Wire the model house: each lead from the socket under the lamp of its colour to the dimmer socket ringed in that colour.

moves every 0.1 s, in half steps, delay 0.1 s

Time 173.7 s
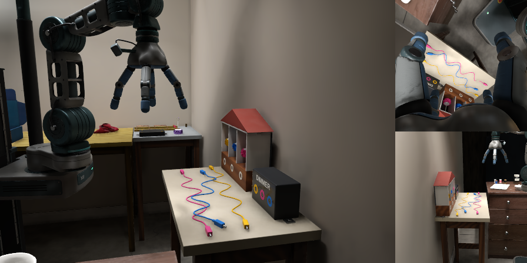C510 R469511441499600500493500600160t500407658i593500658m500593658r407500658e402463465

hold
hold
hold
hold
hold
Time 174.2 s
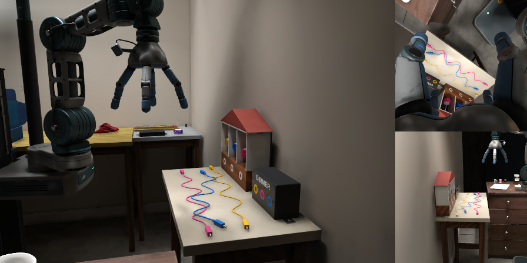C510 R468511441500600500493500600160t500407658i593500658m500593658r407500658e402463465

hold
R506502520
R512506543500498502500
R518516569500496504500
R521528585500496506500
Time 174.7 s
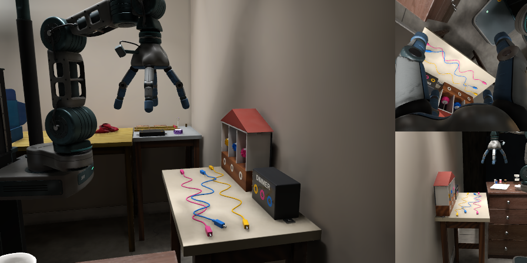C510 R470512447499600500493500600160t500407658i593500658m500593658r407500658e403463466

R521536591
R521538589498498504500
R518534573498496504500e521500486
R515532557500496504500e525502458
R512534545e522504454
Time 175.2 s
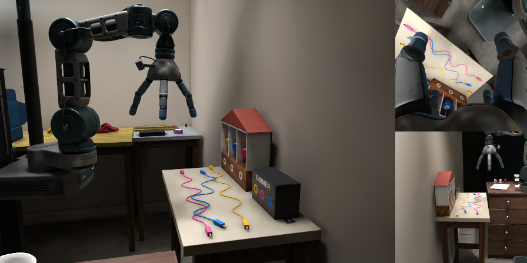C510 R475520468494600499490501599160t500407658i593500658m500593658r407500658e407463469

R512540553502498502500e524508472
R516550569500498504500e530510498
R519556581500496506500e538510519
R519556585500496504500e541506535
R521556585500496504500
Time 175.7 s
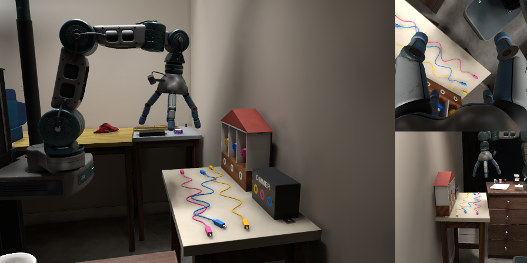C510 R479531486490600499488500599160t500407658i593500658m500593658r407500658e415465465

R521556583500496504500
R520556581500496504500
R520556581500496504500
R520558581500496504500
R522560578500496506500
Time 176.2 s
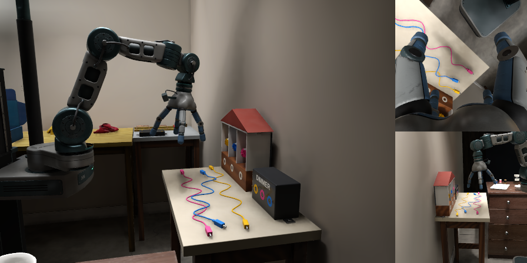C510 R484546507486599498484500599160t500407658i593500658m500593658r407500658e428468477

R524560578500496506500
R526562576498496504500
R526558570498496504500
R523550556
R519540539500498502500
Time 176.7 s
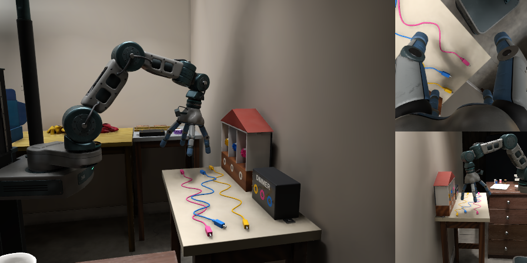C510 R490562527480598496480501598160t500407658i593500658m500593658r407500658e443476492

R516528523
R511516511
R504506506
R502502500
hold
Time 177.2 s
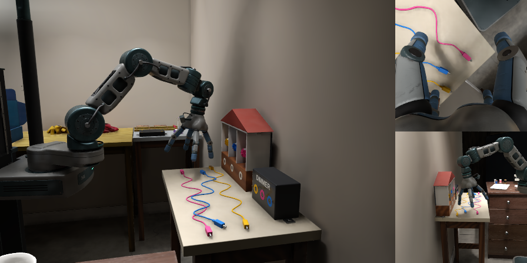C510 R493567531480598496480500598160t500407658i593500658m500593658r407500658e448480498

R500500498
R500500500
R504504504
R513512509500500502500
R517518511
R517520511
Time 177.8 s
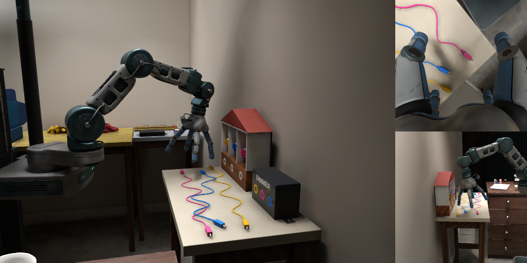C510 R494569532480598496480500598160t500407658i593500658m500593658r407500658e450482499

R515522509
R515526507
R513526507
R511526509
R511528507
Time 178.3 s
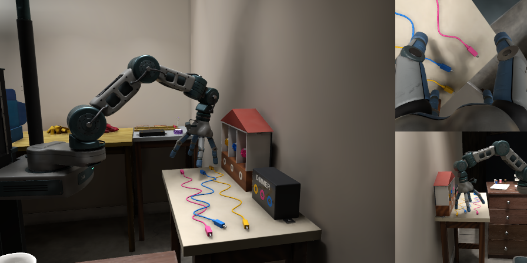C510 R498575534479598496480500598160t500407658i593500658m500593658r407500658e454486502

R510528505
R506524504
R502518502
R500512502
R500508500
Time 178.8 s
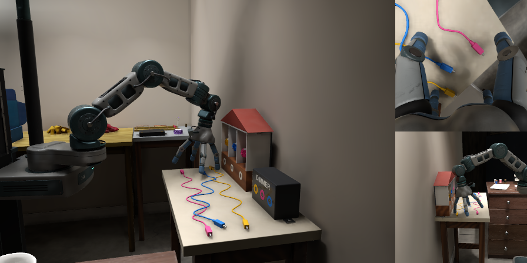C510 R500581536479598496480500598160t500407658i593500658m500593658r407500658e457490504

R496502498
R490500497
R479500494
R469500492
R461498493
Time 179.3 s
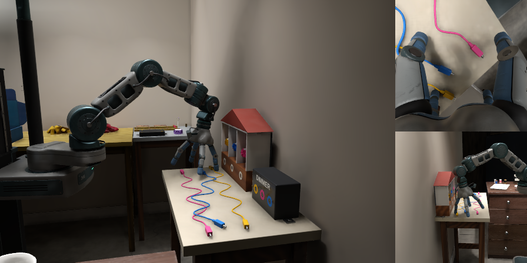C510 R498582535479598496480500598160t500407658i593500658m500593658r406500657e456489503

R461500493
R467500493
R473500494
R484500497
hold
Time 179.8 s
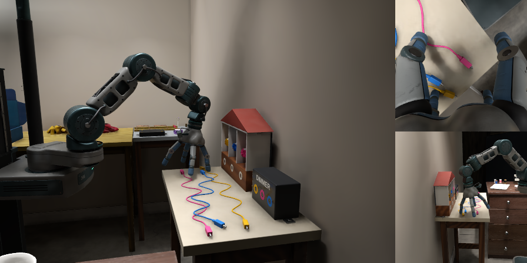C510 R489582533480598496480500598160t500407658i593500658m500593658r406500657e450484501

hold
R502490500t500504500i496500500m500496500r505500500
R504478500t500512500i488500500m500488500r512500500
R504468500t500512500r512500500
R504462500502498500500t500511500i489500500m500489500r511500500
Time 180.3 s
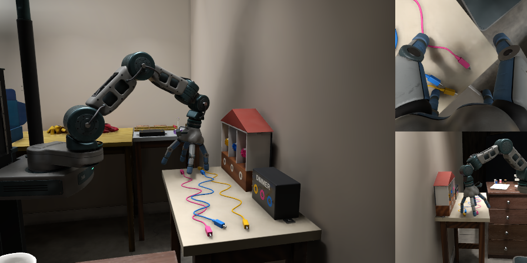C510 R489580533479598496480500598157t500412658i589500658m500589658r411500658e449483500

R506466500508492495500t500511500i490500500m500490500r511500500
R506474496513484489500t500511500i489500500m500489500r511500500
R509480493517478487500t500511500i490500500m500490500r511500500
R513482491521476486500t500511500i490500500m500490500r511500500
R519486490523476486500t500511500i489500500m500489500r511500500
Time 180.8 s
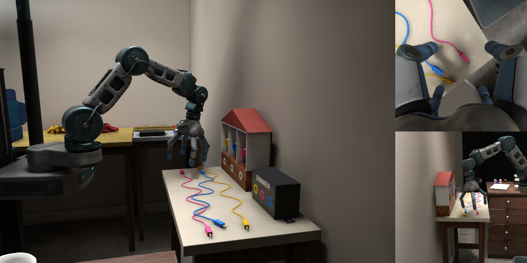C510 R491572533486599502470494595122t500431658i572500658m500572658r429500658e445479495

R519486488525476486500t500511500i489500500m500489500r511500500
R519488488525476488500t500511500i489500500m500489500r511500500
R521492488525476488500t500512500i489500500m500489500r511500500
R523494488525478490500t500512500i489500500m500489500r512500500
R523494486525478492500t500513500i488500500m500488500r512500500
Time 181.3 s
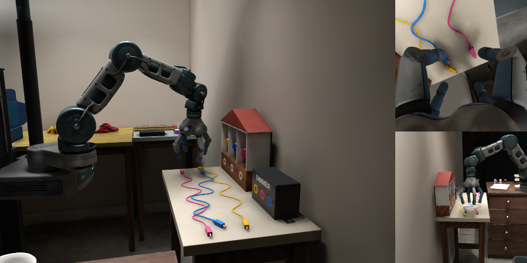C510 R496569531495598522448479583089t500448658i556500658m500556658r445500658e442477485

R523496488526476494500t500513499i487500499m500487499r512500499e519522460
R521500488526476494500t500513499i487500499m500487499r513500499
R521500490528476496500t500512500i487500500m500487500r513500500
R523500490528476496500t500505500i488500500m500488500r512500500
R523504490528476498500t500505500i489500500m500489500r510500500
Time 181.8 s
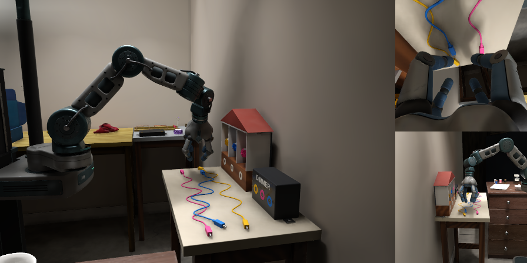C510 R502568528494590542430466563051t500468657i538500657m500538657r463500657e448482475

R521506490528476500500t500507498i490500497m500490497r509500497
R520508494528476500500t500502500i496500500m500496500r504500500
R518510497528476502500t500507498i488500496m500488496r511500496
R514512499524480502500t500498501i501500501m500500501r499500501
R510514499518484503500i502500501m500502501
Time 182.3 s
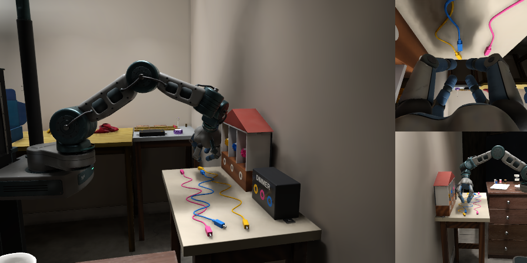C510 R507569527483578561419454536031t500475657i525500656m500525656r475500656e462495470

R504514502512488503500
R500512504508494501500
R500508504
hold
hold
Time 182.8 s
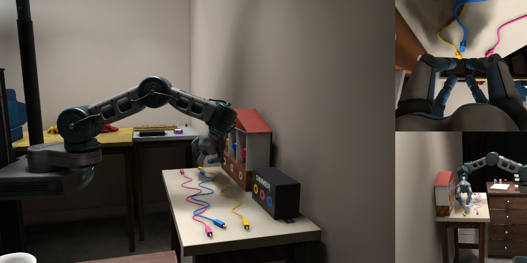C510 R508572528477571567417450524034t500473657i527500657m500527657r473500657e469504469

hold
hold
R496508504500502500500
R495516508500504500500
R493522509500508500500
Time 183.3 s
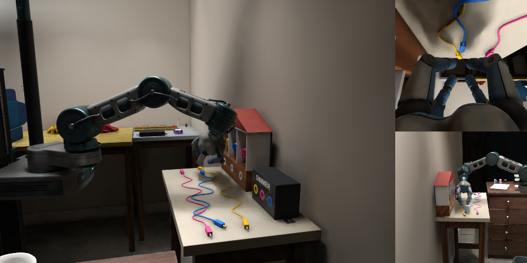C510 R508573528477571567417450524034t500473657i527500657m500527657r473500657e469504469

R493526507500510500500
R494526504500508500500
R496526504500506500500
R498526504498504500500
R498522502
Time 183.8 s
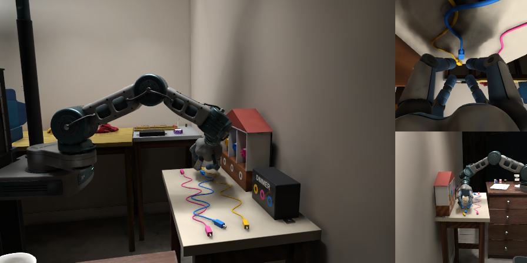C510 R506579530481570569419449530034t500473657i527500657m500527657r473500657e466503468

R500516500
R500510498
R500506500
hold
hold
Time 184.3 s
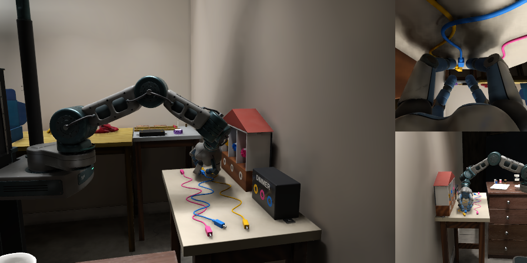C510 R506583530482571568419450531034t500473657i527500657m500527657r473500657e466504468

hold
R500502498t500505500i496500500m500496500r504500500
R500506498
R500508498t500505500i496500500m500496500
R500508500t500505500i496500500m500496500r504500500
R500508500t500505500i496500500m500496500r504500500
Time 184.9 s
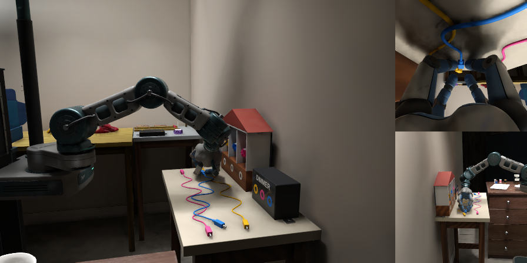C510 R506584530482571568419450531026t500478657i523500657m500523657r476500657e466505468

R500508500t500499500i501500500m500496500
R500510500m500495501r504500501
R500512502i503500501r504500501
R500512500m500495500r504500500
R500512500m500494500r506500500
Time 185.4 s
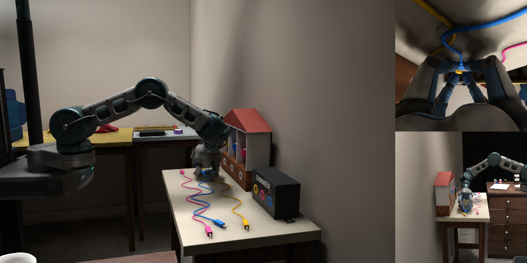C510 R506585530482571568419450530017t500481657i520500656m500517658r481500658e466505468

Rm500494500r506500500
Rm500494500r505500500
R500514500m500494500r506500500
Rm500494499r506500499
R500512500r507500499
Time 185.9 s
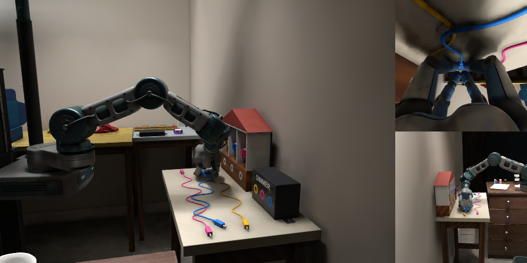C510 R506585530482571568419450530011t500481656i520500656m500511659r488500658e466505468

R500510500t500507497i490500496m500484490r515500491
R500506500t500516492i477500487m500471479r528500480
R502498500500502500500t500522486i467500478m500462468r537500469
R502488498500506500500t500521487m500464470r536500471
R502478496502514500500t500518489i471500481m500467474r532500474
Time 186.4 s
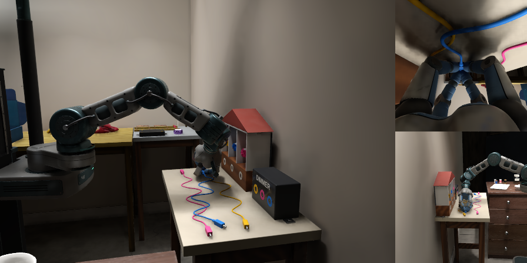C510 R506585530482571568419450531005t500483655i518500655m500507657r491500657e466505468

R503474490502524500500t500513494i478500488m500474482r526500482
R507472485502534500500
R507474483502540500500i478500487m500474481
R507478483502540500500t500515492i476500486m500472480r528500480
R509480483502540500500t500510495i483500491m500479486r521500486
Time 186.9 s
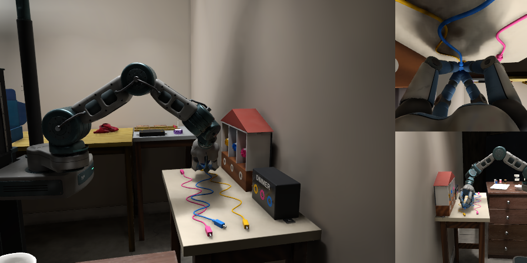C510 R508578527501570572431449551006t500483656i519500655m500507657r491500657e458495464

R509482485502538500500t500509496i485500492m500481488r519500488
R507484485502538500500t500508496i486500493m500482489r518500489
R509486485502540498500r518500489
R509486485502540498500i484500492m500480488r520500488
R509488485502540500500t500509495m500480487
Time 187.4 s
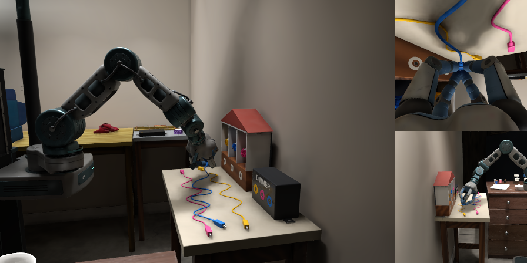C510 R511574523527568568452448571006t500482656i519500656m500508658r490500658e446484463

R509490487502540500500t500508496i486500493m500482489r518500489
R511490487502540498500t500510495i483500491m500478486r522500486
R511488487502538498500t500513493i479500488m500475482r525500483
R511490487502538498500t500515492i476500485m500472479r528500480
R511492489502540498500t500517490i472500482m500469476r531500476
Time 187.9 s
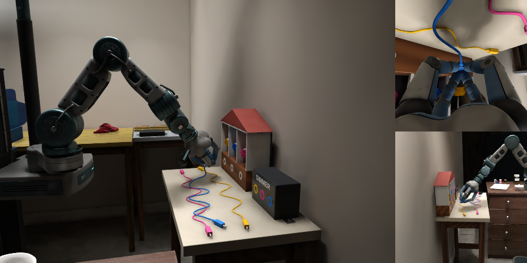C510 R515571519550566556479447582006t500482655i519500656m500507657r490500657e437477466

R511492491502540498500t500519489i470500480m500466473r534500473
R513494489500540498500t500520488i468500478m500465471r535500472
R515496491500540498500e483490535
R515496493500540498500
R515496493500540498500
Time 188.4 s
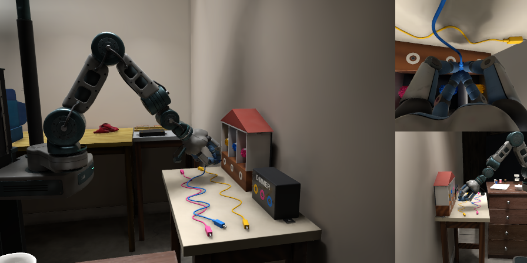C510 R519570515568565535509446584005t500483655i518500655m500507657r491500657e432472474

R516498497500534498500
R514500499500528498500
R512502497500520498500t500517490i471500481m500468475r532500475
R510502501500512498500t500513494i478500487m500474482r526500482
R508502501
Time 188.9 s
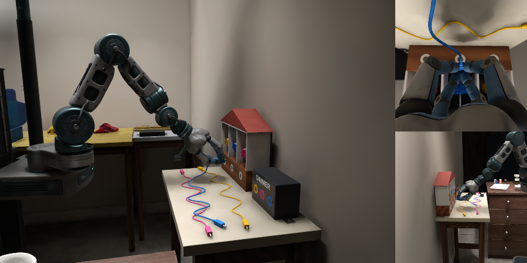C510 R522569514575563517528445579005t500483655i518500655m500507657r491500657e432472483

hold
Rt500508496i485500492m500481488r519500488
Rt500507496i486501493m500483489r518500489
hold
R500504500498502502500t500508496m500481488
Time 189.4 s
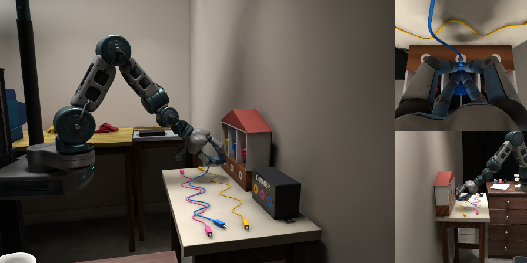C510 R523569514576563516529445578007t500482656i519500655m500508657r490500657e433472485

R500512500498502504500
R502520502499502508500
R504524500499502510500
R506522502497502512500
R508518501497502510500
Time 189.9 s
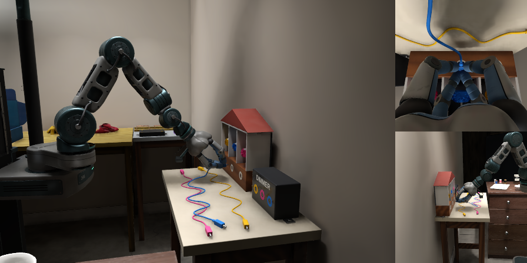C510 R523574514572568514533448579007t500482656i519500656m500508657r490500657e435473486

R510510501498500506500i485500492r519500488
R508508501500500504500
R508504501
R508502501
R510500501
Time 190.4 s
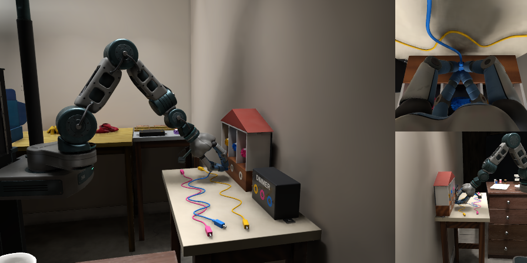C510 R526577514569571513536450579007t500482656i519500655m500508657r490500657e438475487

R510498503
R508498503500500498500
R506500502500500496500
R508500499501500492500
R508500501503500488500
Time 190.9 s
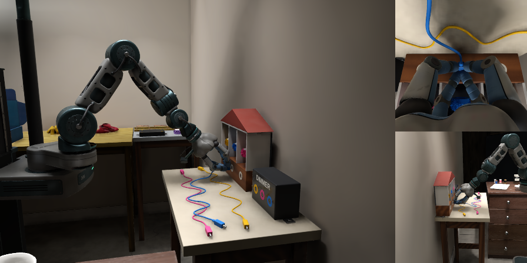C510 R528576515570570513535450579007t500482656i519500655m500508657r490500657e440475488

R510500501503500482500t500511495i481500489m500477485r523500485
R510500503504500480500t500514493i477500486m500473481r527500482
R512500503504500478500t500516492i474500484m500470478r530500479
R516498503504500478500t500519490i471500481m500467474r533500475
R516500505505500482500t500521488i468500478m500464471r536500471
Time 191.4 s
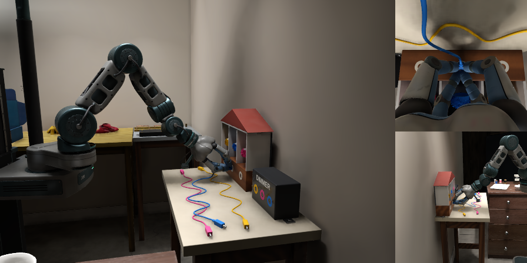C510 R529576515580558515527443577005t500482655i518500655m500507657r490500657e441478490

R518498505503500486500t500522487i466500476m500463469r538500469
R521498506t500521487
R521498506502500494500t500522486i467500477
hold
R520498504
hold
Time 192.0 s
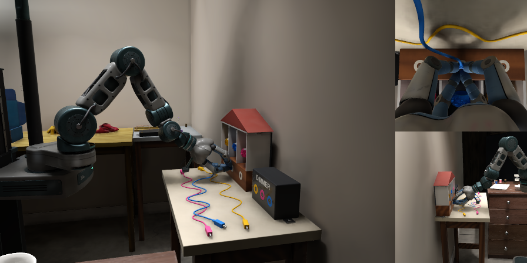C510 R529576515583553516523440577004t500483654i518500654m500506657r490500657e443480492

Rt500517491i475500484m500471478r530500478
R516498505t500506498i491500496m500489494r511500494
R512498503t500499500i501500500m500501500r499500500
R506498504t500497500i503500500m500503500r497500500
R502500502t500496500i504500500m500504499r495500500
R494498500t500490501i510500501m500517499r484500500
R486494497t500488502i512500502m500517500r483500500
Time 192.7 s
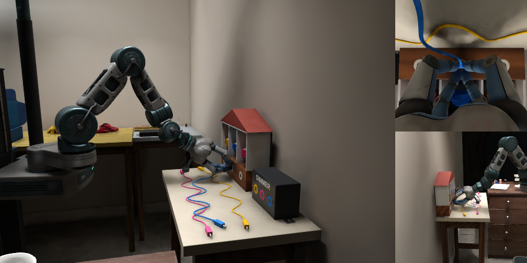C510 R530576515584552516523440577012t500479655i521500655m500510657r488500657e443480493

R477484494i507500502r483500500
R473476492500498500500t500500501i499500501r494500500
R476478496500488502500t500504500i496500501r499500500
R482486497498478504500t500504500r502500500
R486490501498468506500
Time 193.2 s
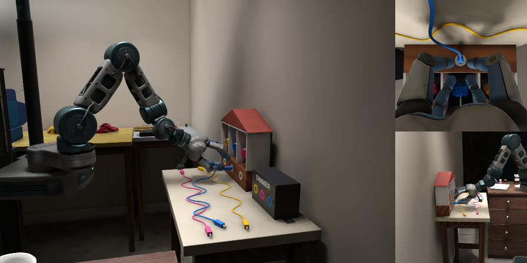C510 R524572514584552519520439577037t500471657i528500657m500527657r471500657e438476489

R487488507498462506500
R487486511498460504500
R485488515498460504500
R487492517498460506500
R487492517498460506500
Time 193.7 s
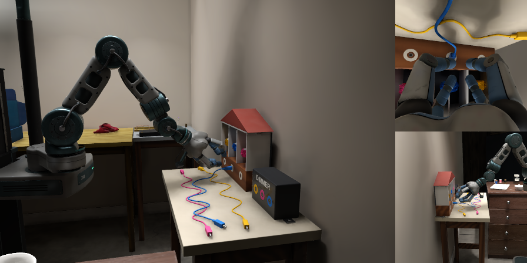C510 R520570517572556542498442581035t500472657i527500657m500527657r472500657e435475473

R489494517498460504500
R489494519496460504500
R489496519496460504500
R489496519496460504500
R489496519496460504500
